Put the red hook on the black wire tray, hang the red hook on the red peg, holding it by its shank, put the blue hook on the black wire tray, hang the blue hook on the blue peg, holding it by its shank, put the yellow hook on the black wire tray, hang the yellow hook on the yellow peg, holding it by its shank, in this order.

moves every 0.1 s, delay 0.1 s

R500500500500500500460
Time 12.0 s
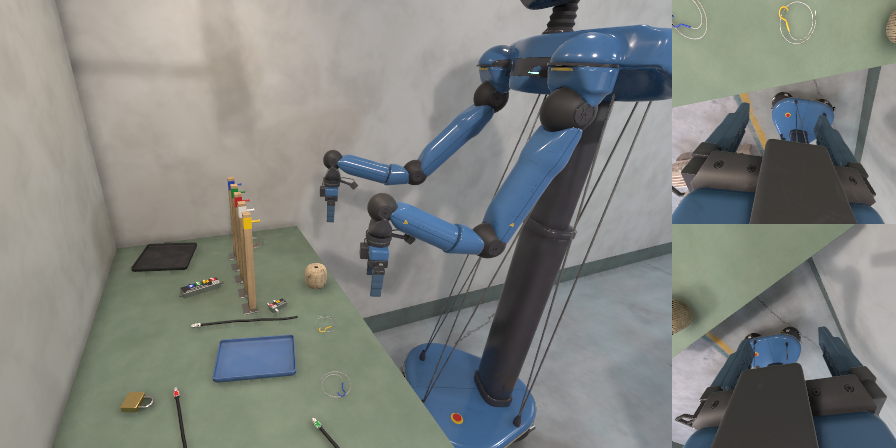C525 R503643569500600500499500600094e583592570 L536642452500600500499500600094e612607460

R511502500500500501460 L509499503500500501500
R527507501500500503460 L522499507500500504500
R544509501500500504460 L536497511499500506500
R556505502500500505460 L546493514499500507500
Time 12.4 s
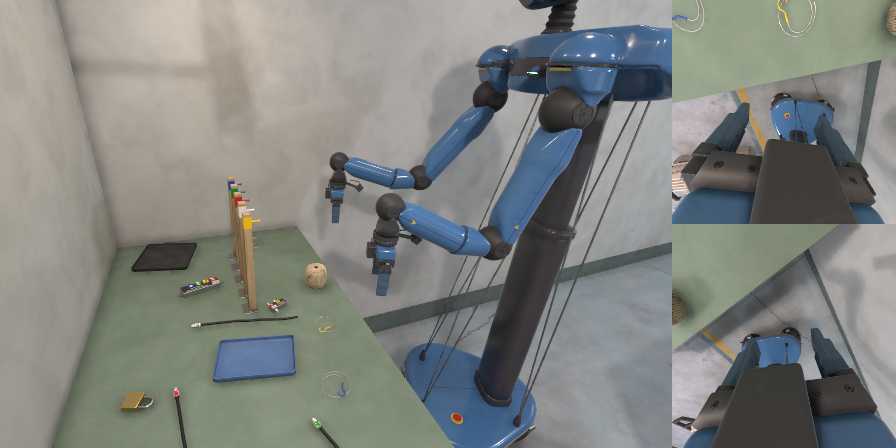C525 R514645569496600500499500600060e595600570 L544642455495600500499500600094e623610461

R562501502499500506460 L550488514500500507500
R564497502499500505469 L551485513500500507500
R560493502500500504500 L546483511500500507500
R553490502500500504500 L539483508500500506500
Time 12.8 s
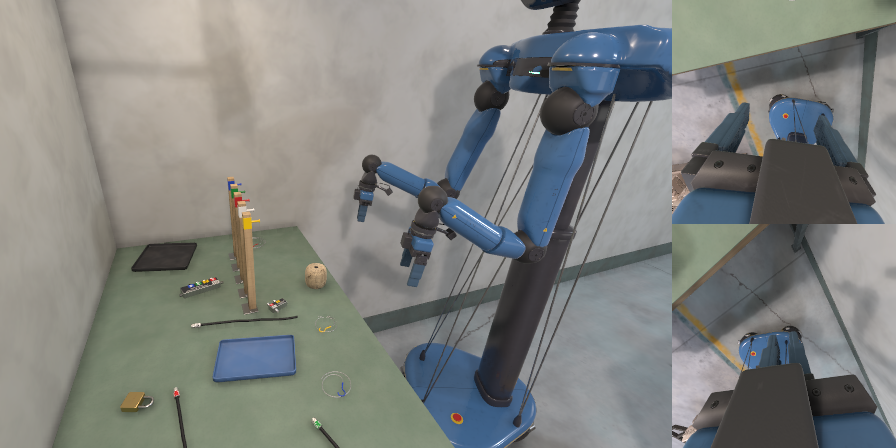C525 R541644570488599500499500600014e624610570 L566636460483599499499501600094e648612463

R544489501500500503500 L532485506500500504500
R534490501500500502500 L525487505500500503500
R521493501500500501500 L516491503
R509497500 L506496501
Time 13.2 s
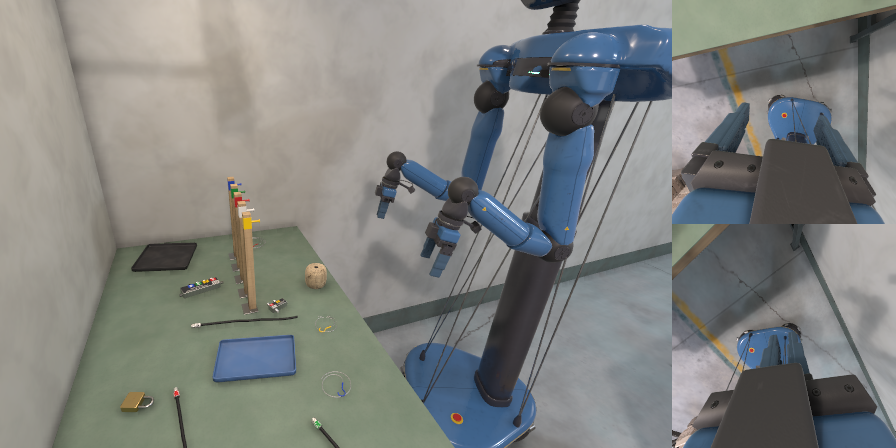C525 R556640570483599500499500600014e638612570 L577630462478598499499500600094e660610462

hold
hold
hold
R500500500
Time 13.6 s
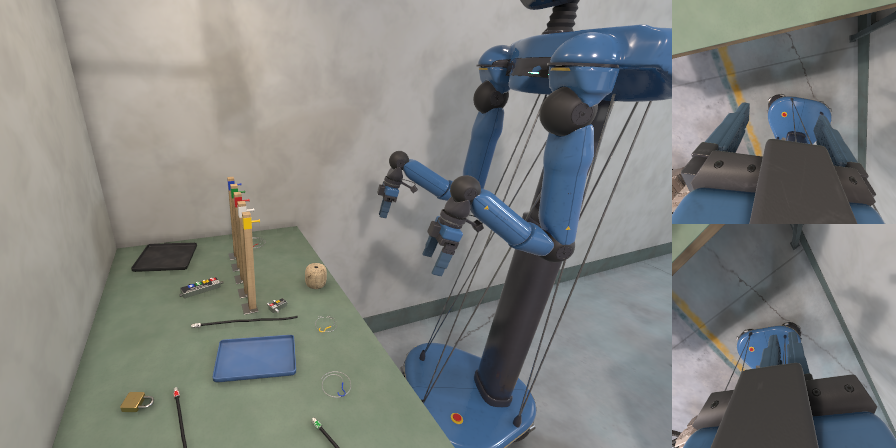C525 R556639570484599500499500600014e640612570 L578630462478598499499500600094e661610462

hold
L502499500
hold
hold
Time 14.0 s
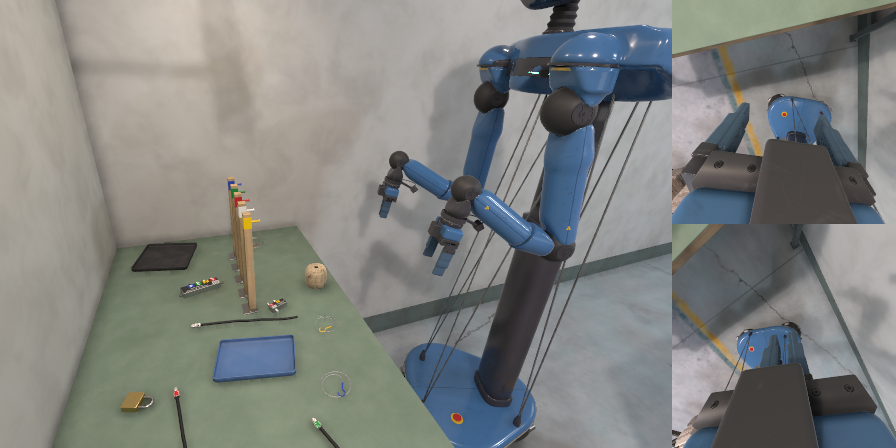C525 R557639570484599500499500600014e640612570 L578629462478598499499500600094e661610462

hold
B501499501
L500500500 B505496505
B510492511
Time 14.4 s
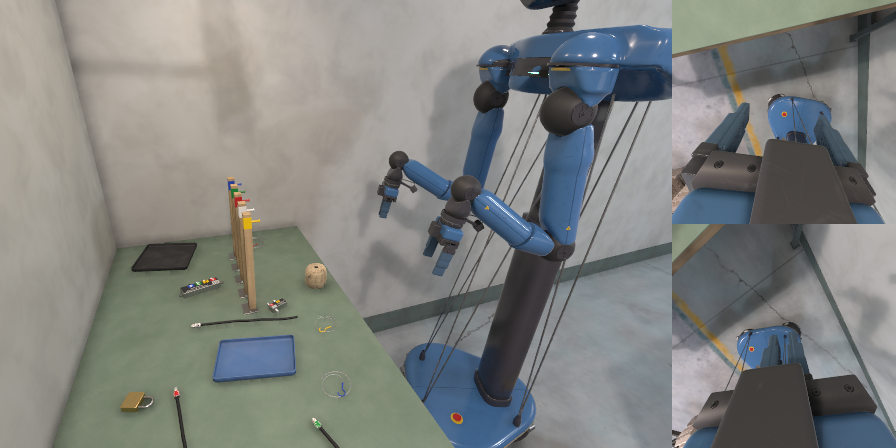C525 R556639569484599500498500600014e639612571 L578629462478598499498500600094e661609463

B515487516
L497500501500500500500 B519483521
B524480526
B528477530
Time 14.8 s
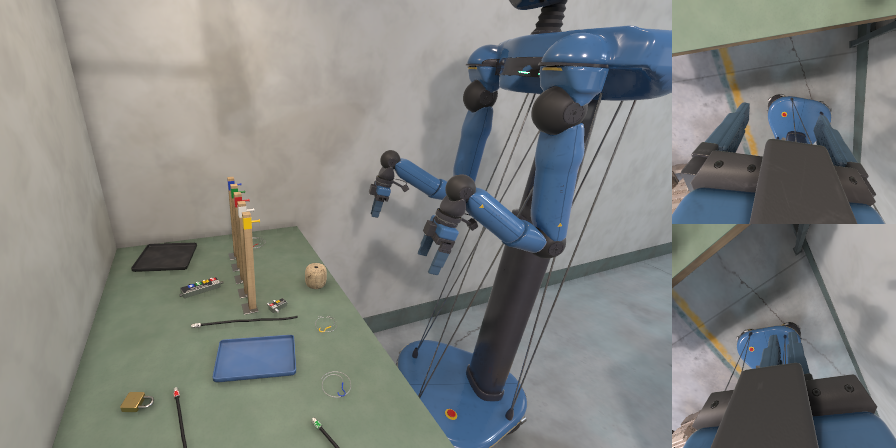C525 R546639570484599499493500600014e631612574 L574629463478598498493500600094e658609468

B531474534
B534471538
B538469541
B540468543
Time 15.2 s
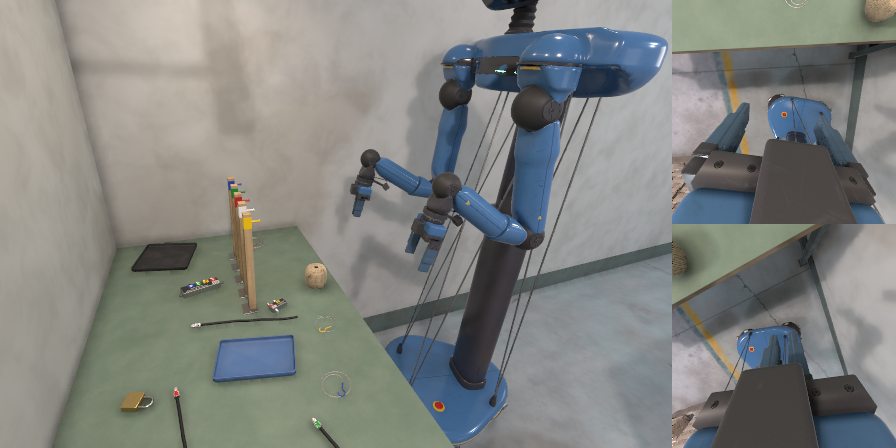C525 R524639568484599497481500598014e605612584 L564629466478598496481500598094e646609482

B542466545
L499501500 B543465547
B544464548
B543465547
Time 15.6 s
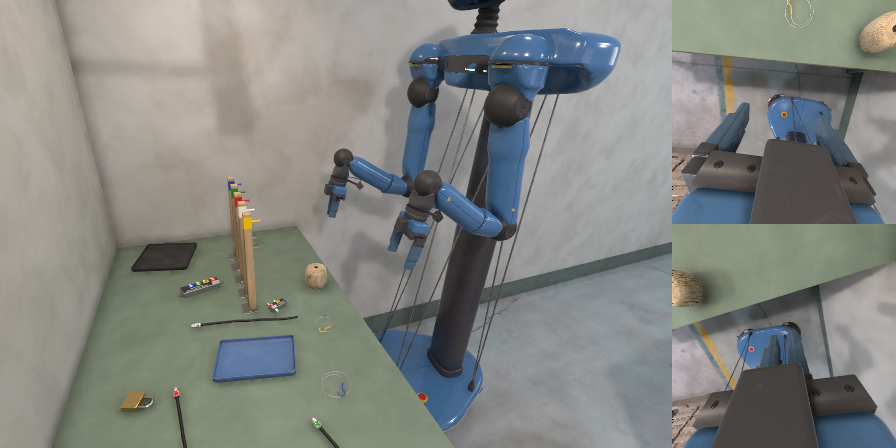C525 R498640563485599495467500594014e577612590 L553630468479598493467500594094e632609495

B543465547
B542466546
B541467544
B538469541
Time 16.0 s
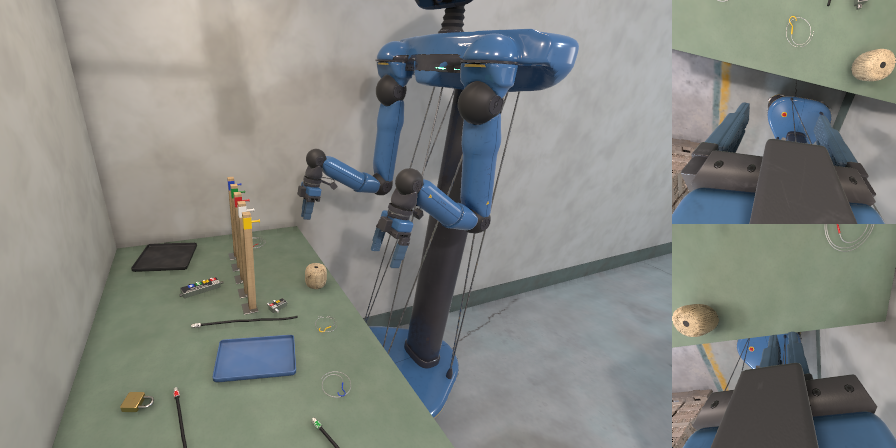C525 R474640554486599492454500589014e548612592 L541630467481598490454500589094e616609506

B535471538
B532473535
B529476532
B525479528
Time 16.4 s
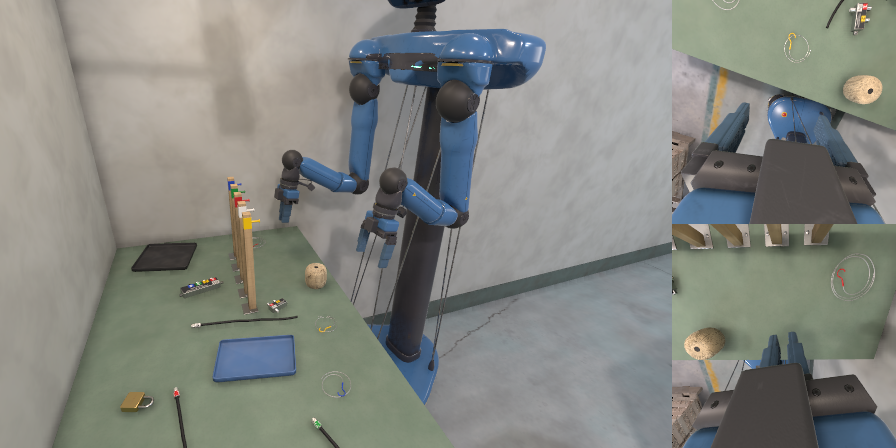C525 R457640546487599491446500584014e530612591 L533630466482598488446500584094e605609511

B520482523
B516486517
B511491512
B506495507
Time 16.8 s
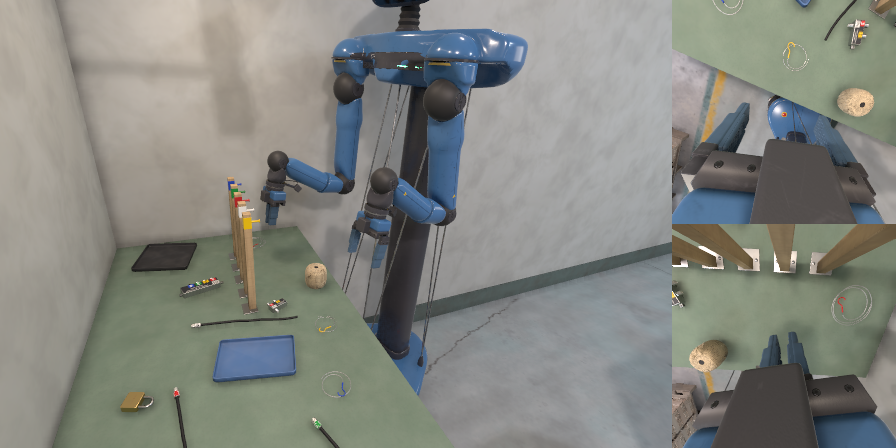C525 R447640539487599490440500580014e514612589 L528630465483598487440500580094e595609515

hold
hold
hold
hold
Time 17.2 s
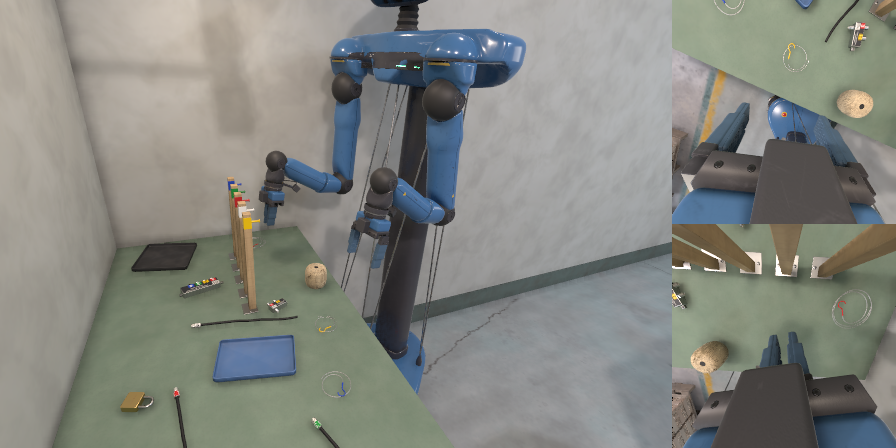C525 R447639539487599490440500580014e513612589 L529630465483598487440500580094e595609515

hold
hold
R500504500e500504500 L500504500e500504500
R501511500e500511500 L501511500e500511500
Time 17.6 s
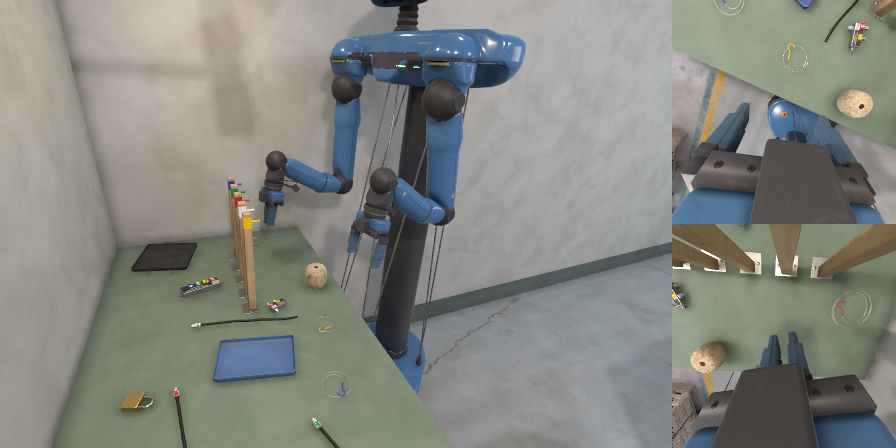C525 R446640539487599490440500580014e513612589 L528630465483598487440500580094e595610515

R501518500e500518500 L501518500e500518500
R500523500e501521501 L500523500e501520501
R500525500e501521501 L500525500e502520502
R500522500e501520501 L500523500e501520501
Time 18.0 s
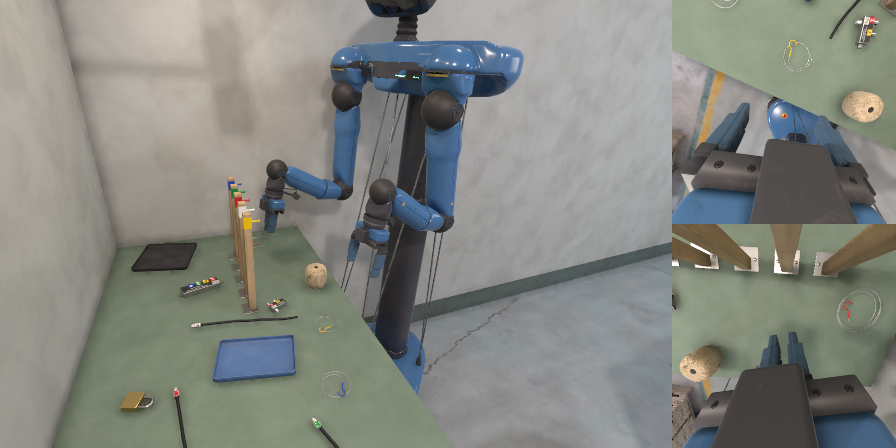C525 R447650539487599490440500580014e514621589 L528640465483598487440500580094e596618516

R500518500e499520499 L500518500e499521499
R500511500e498518498 L500510500e497519497
hold
L500500500
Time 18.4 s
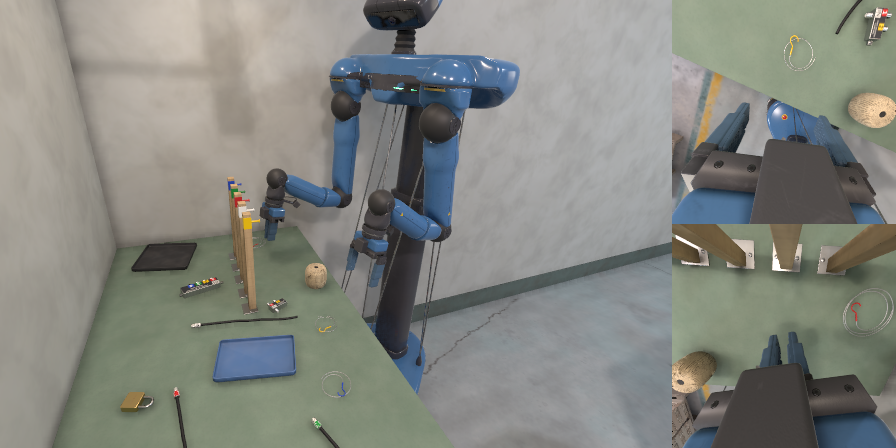C525 R447655539487599490440500580014e514627589 L528645465483598487440500580094e595625515

hold
hold
hold
R498500504499508499500
R496500508498516498500
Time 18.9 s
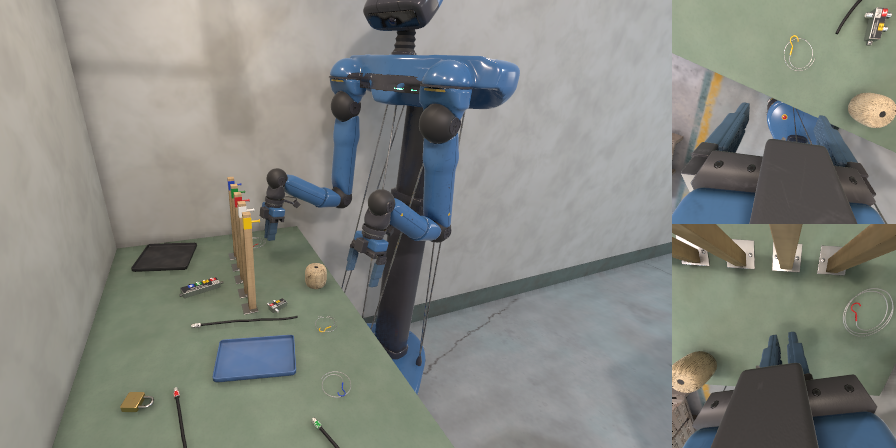C525 R447655539487599490441500581014e513628589 L528645465483598487440500580094e595625515

R495500512497523497500
R494500515496528496500
R493500516496530496500
R493500516496531497500
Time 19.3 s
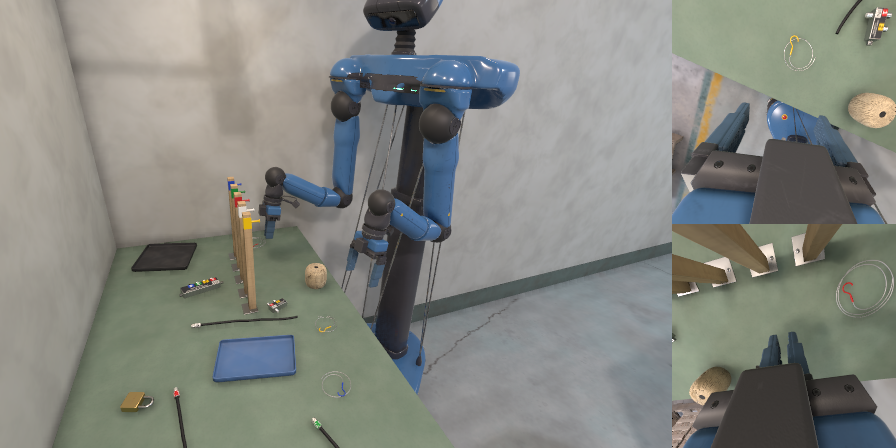C525 R444655545488599489475507596014e514628589 L528645465483598487440500580094e595625515

R493500516496531497500
R493501516496530496500
R493501516496530496500
R493500516497531496500
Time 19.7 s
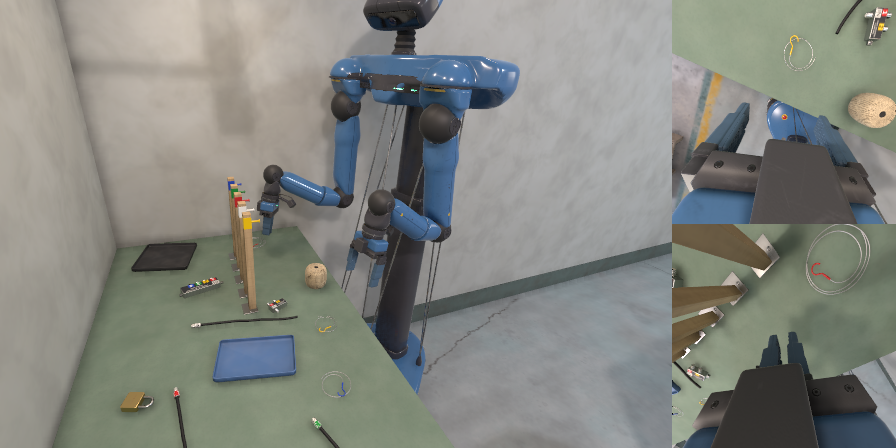C525 R441656552489599488522514597014e515628590 L528645465483598487440500580094e595625515

R493500516497531496500
R492500516496531496500
R492500516496530497500
R493500516496530497500
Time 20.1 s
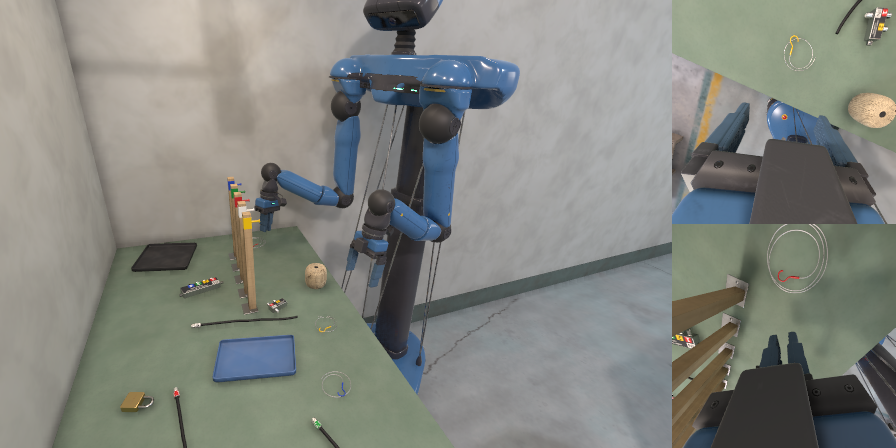C525 R438656559489599488564517575014e515628589 L528645465483598487440500580094e595625515

R493501516496531496500
R492501516497531496500
R491500517497531496500
R491500517497530496500
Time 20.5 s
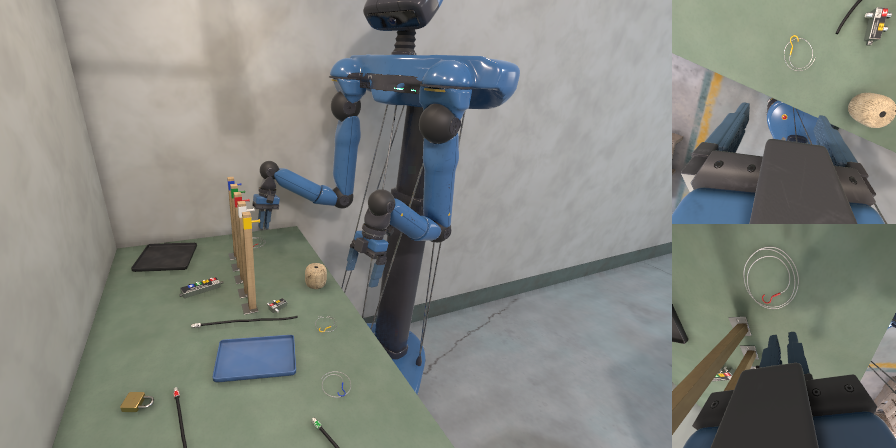C525 R435656566489599487592515536014e514628589 L528645465483598487440500580094e595625515

R491500516497530496500
R491501515497531496500
R491502511498531496500
R491504506499531496500
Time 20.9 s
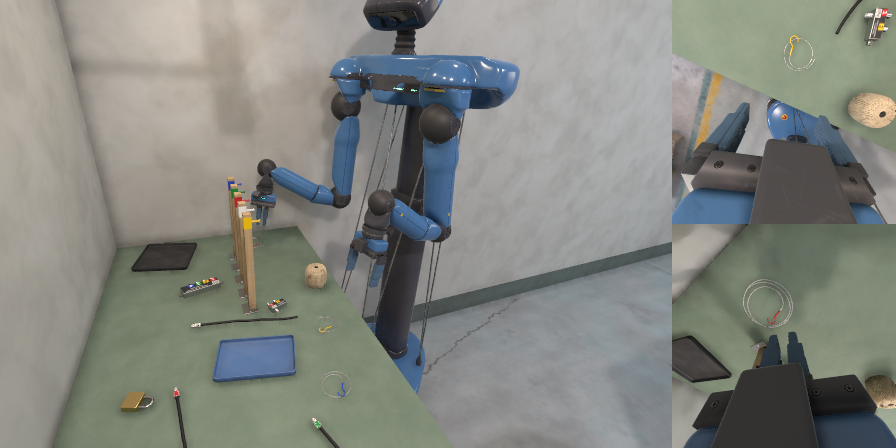C525 R431656573489599487599510490014e511628589 L528645465483598487440500580094e595625515

R493508502500530495500
R496512500501530494500
R498515499503528493500
R500517498504524493500
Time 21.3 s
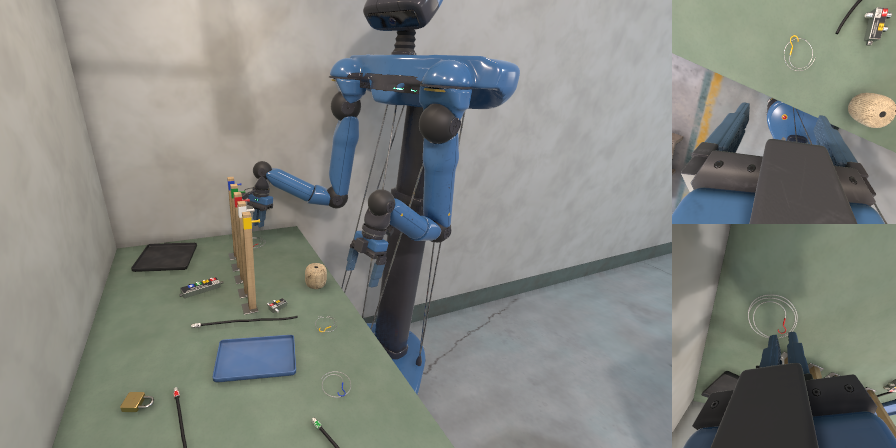C525 R429661574493599492584502446014e508627588 L528645465483598487440500580094e595625515

R501515497505519494500
R501511497505514496500
R500505498503507498500
R500501499
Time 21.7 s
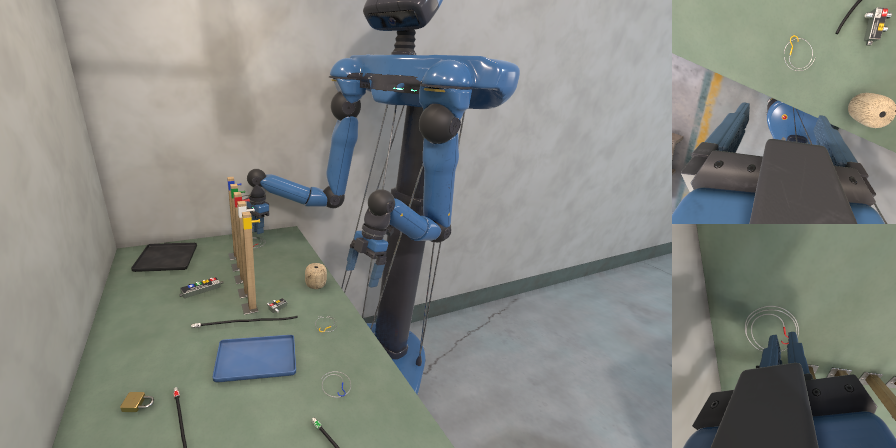C525 R429667573500600500568500426014e505627587 L528645465483598487440500580094e595625515

hold
hold
R500512500500501500500
R499523500
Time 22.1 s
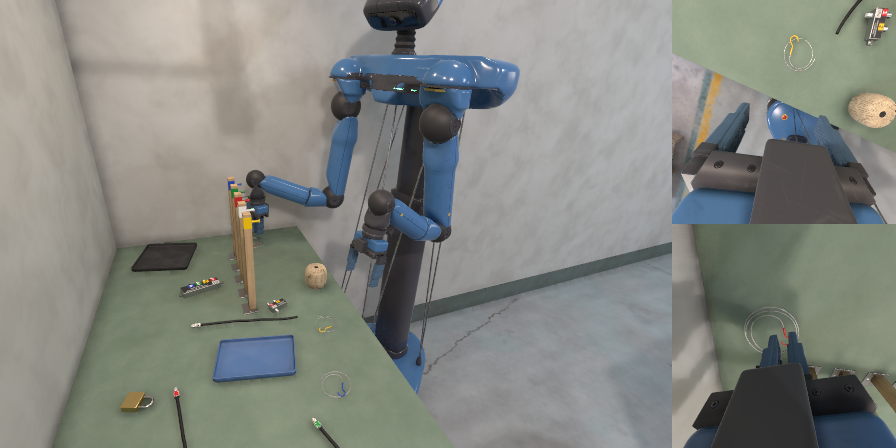C525 R429669573500600500567500426014e505627587 L528645465483598487440500580094e595625515

R498523500500501500500
R498518500
R500514500499501500500
R500510500
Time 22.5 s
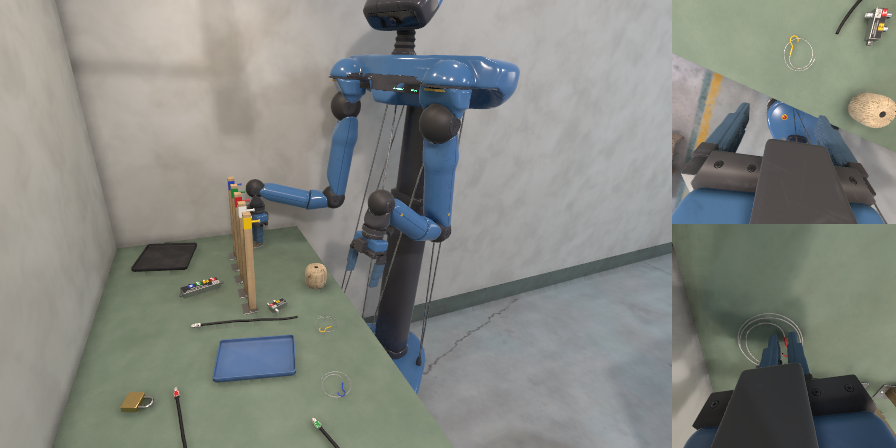C525 R428678573500600500566500425014e506627587 L528645465483598487440500580094e595625515

R500505500
hold
hold
hold
R500501500
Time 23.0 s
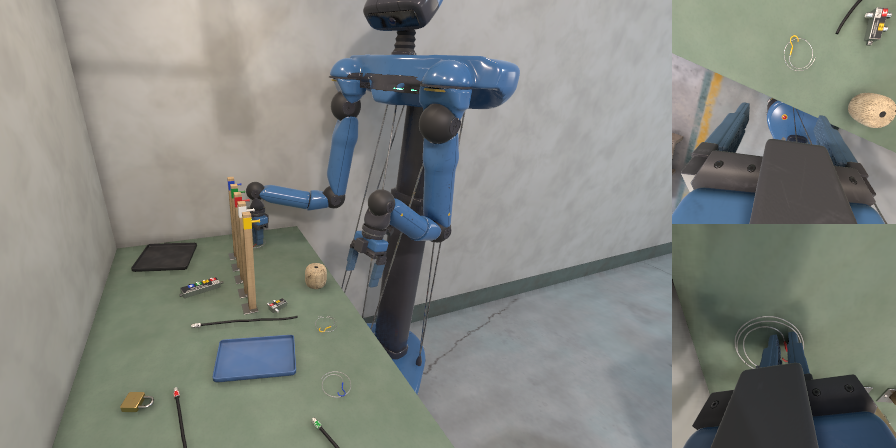C525 R428679573500600500566500425014e506627587 L528645465483598487440500580094e595625515

R500503500
R500505500
R500505500
R500500500
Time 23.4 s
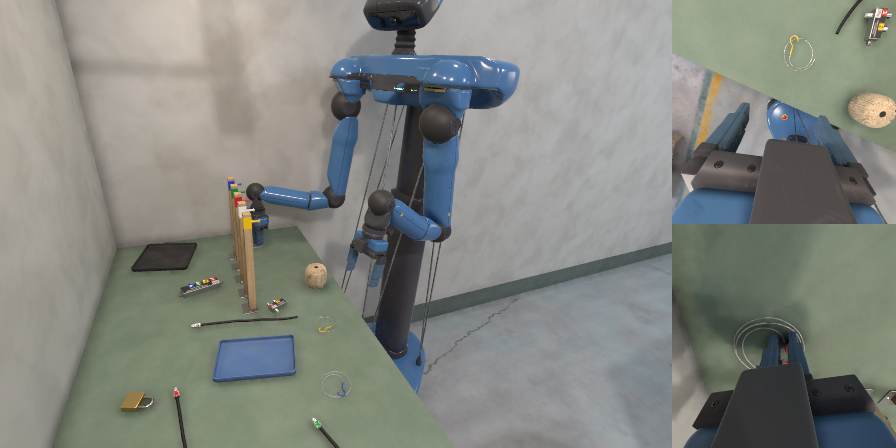C525 R428680573500600500566500425014e506627587 L528645465483598487440500580094e595625515

hold
hold
hold
R500500500
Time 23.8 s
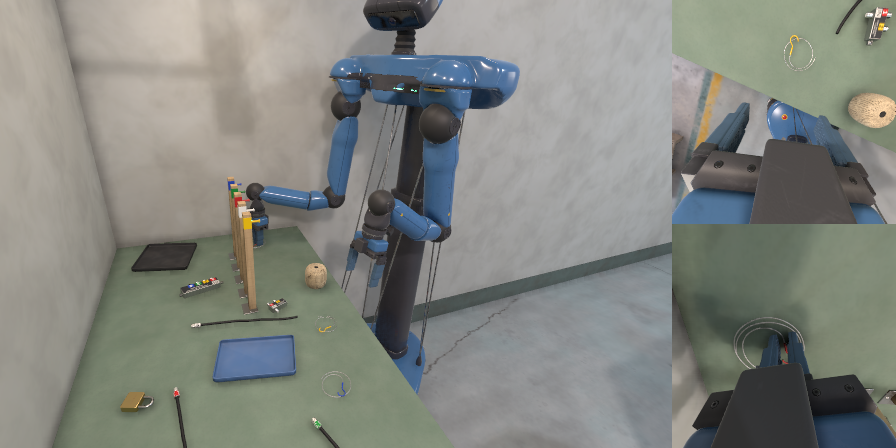C525 R428680573500600500566499425014e506627587 L528645465483598487440500580094e595625515

hold
R500500500500500500486
hold
hold
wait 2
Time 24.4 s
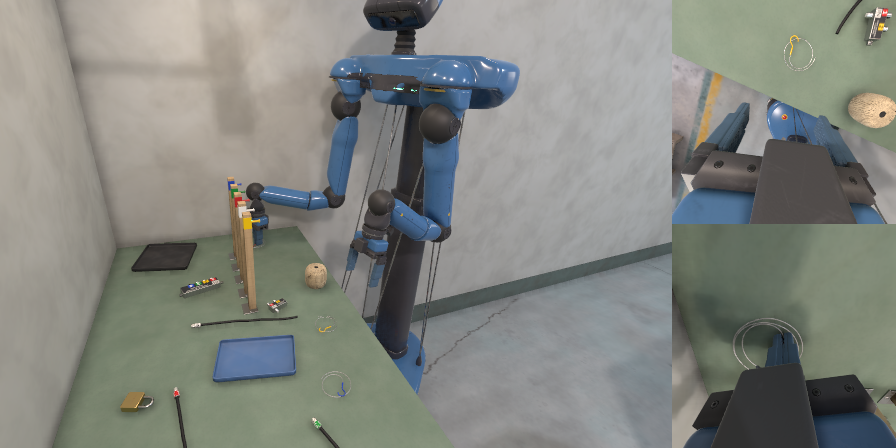C525 R428680573501600500566499425002e506627587 L528645465483598487440500580094e595625515

hold
R499488504500496509500
R497474507500492517500
R496462504503489522500
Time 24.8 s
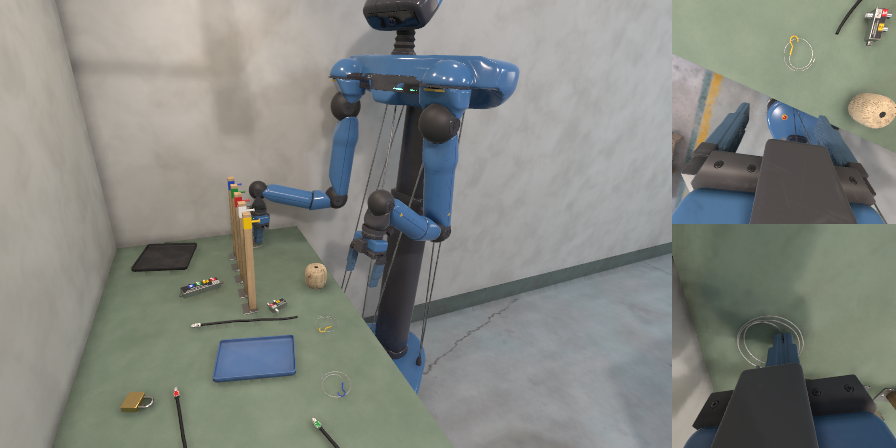C525 R427674574488599499570508429002e513628589 L528645465483598487440500580094e595625515

R495453499506486525500
R495448497510484526500
R494447498515484524500
R494442500519486521500
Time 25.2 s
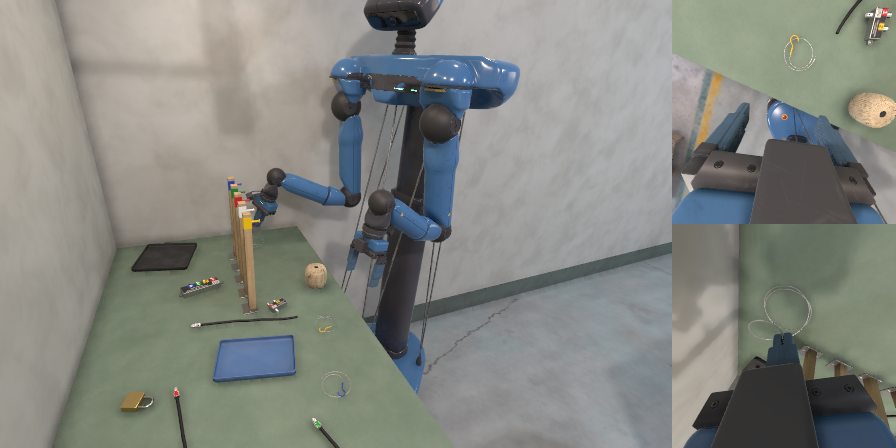C525 R426655574456590506574540446002e523627591 L528645465483598487440500580094e595625515

R495437502522488518500
R496434504526492514500
R496432505529497510500
R496431504530501506500
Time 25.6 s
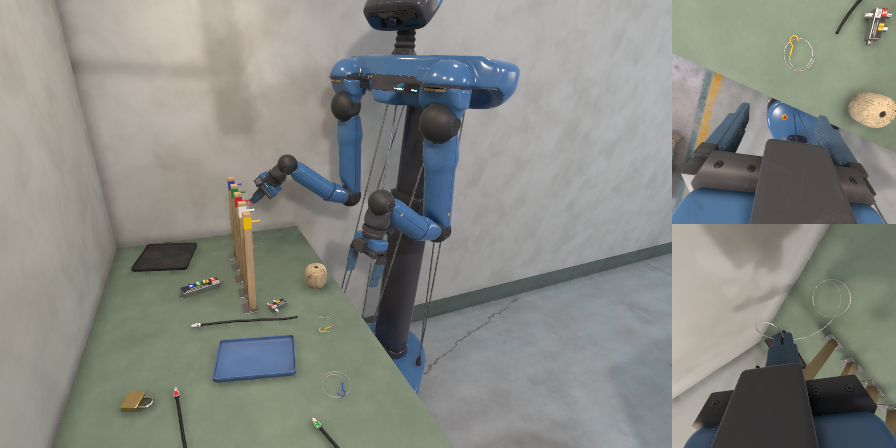C525 R424624575434568531567572483002e519627593 L528645465483598487440500580094e595625515

R497431503530504503500
R498431503528505501500
R500432504526504500500
R501431504524503499500
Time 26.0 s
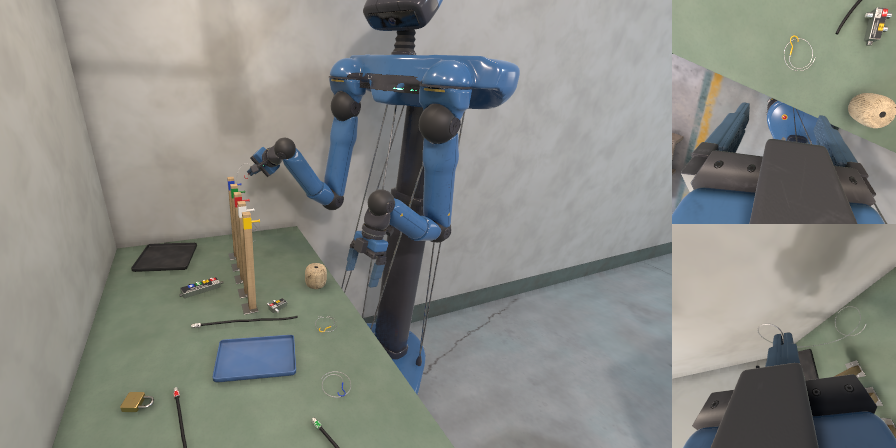C525 R423598577435551556565575508002e505627582 L528645465483598487440500580094e595625515

R501431503522502498500
R499432501520499496500
R494433498518496494500
R483437494515492493500
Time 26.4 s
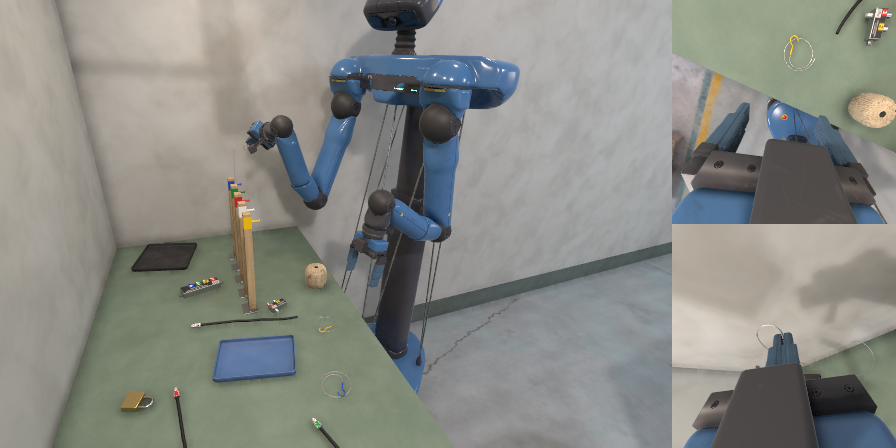C525 R423568578437535569569565530002e488621564 L528645465483598487440500580094e595625515

R471443490513488493500
R457457485511484493500
R446473480510482492500
R439487478510480491500
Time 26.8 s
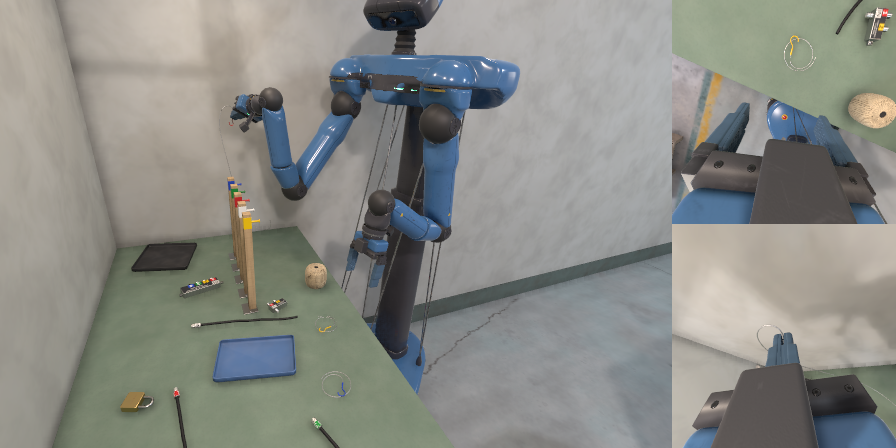C525 R405546571427531560567547557002e466604551 L528645465483598487440500580094e595625515

R437496476509479491500
R437500475508478491500
R437501474507478490500
R437505474507478490500
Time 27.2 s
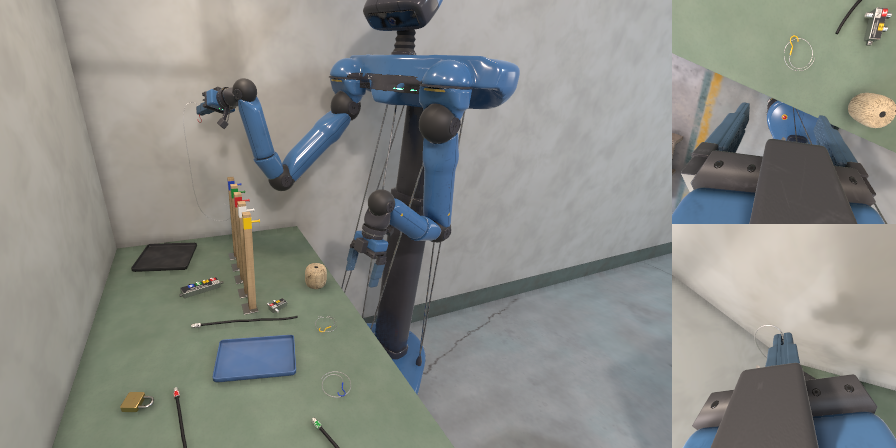C525 R380545563417536543554531578002e457599553 L528645465483598487440500580094e595625515

R440512475507477490500
R446526478507477490500
R455540481507478489500
R471554485507478489500
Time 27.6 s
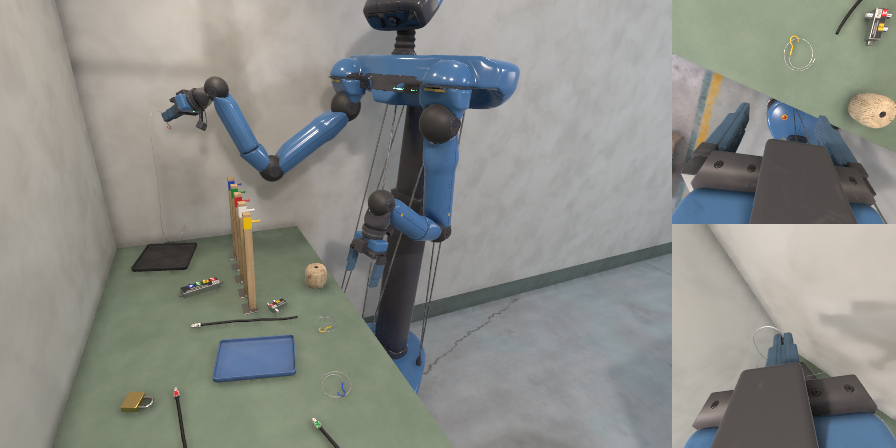C525 R355553554414546520530515594002e447592559 L528645465483598487440500580094e595625515

R485563490506478489500
R495567494506478488500
R501568496506478488500
R503569497506479488500
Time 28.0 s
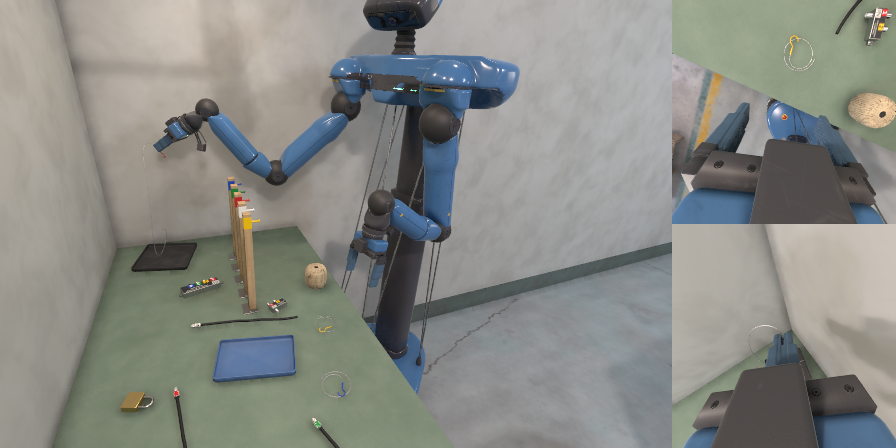C525 R349580550420560498499502600002e450599568 L528645465483598487440500580094e595625515

R503568497506479489500
R504568497505479489500
R504567497505480489500
R504566498505480489500
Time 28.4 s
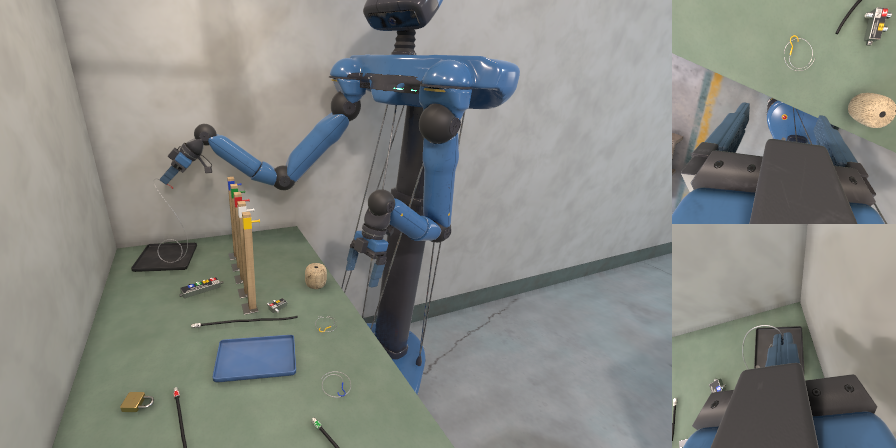C525 R350614548438575479464497593002e456606576 L528645465483598487440500580094e595625515

R504565499505481490500
R504565499505481491500
R504565499504483491500
R503561499503486493500
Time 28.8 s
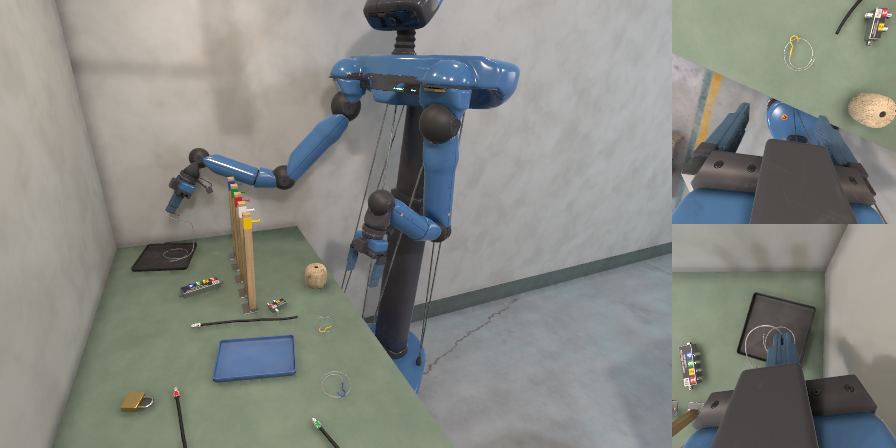C525 R351640548455584470441498581002e455606579 L528645465483598487440500580094e595625515

R503555500502489495500
R502545501502493497500
R501534501
R500518500
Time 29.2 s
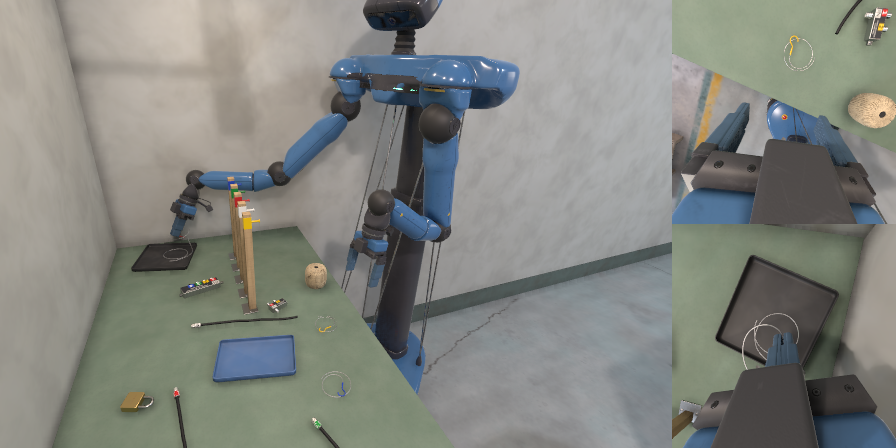C525 R352664548466588466430500572002e451602579 L528645465483598487440500580094e595625515

R500505500500500500500
R500499500
hold
hold
R500508500
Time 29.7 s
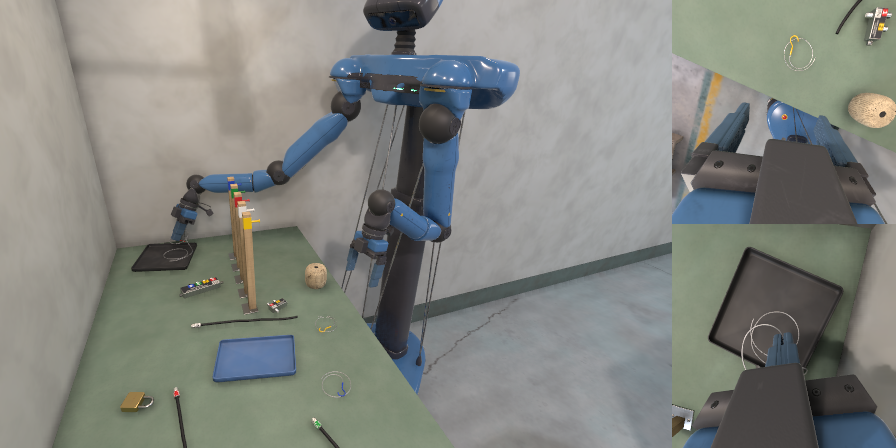C525 R352666548466588466430500572002e450602579 L528645465483598487440500580094e595625515

R500516500
R500516500
R500513500
R501511500
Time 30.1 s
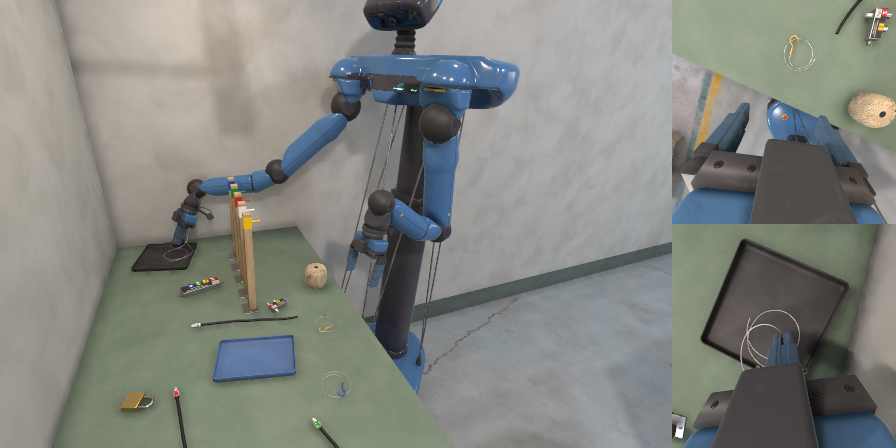C525 R352672548466588466430500572002e449600579 L528645465483598487440500580094e595625515

R501508500500500500512
R500504500
hold
hold
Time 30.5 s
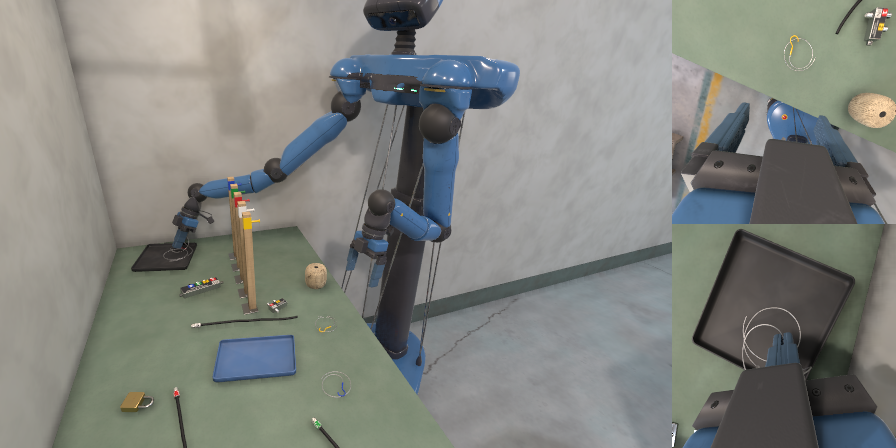C525 R352674548466588466430500572002e448599579 L528645465483598487440500580094e595625515

hold
hold
hold
hold
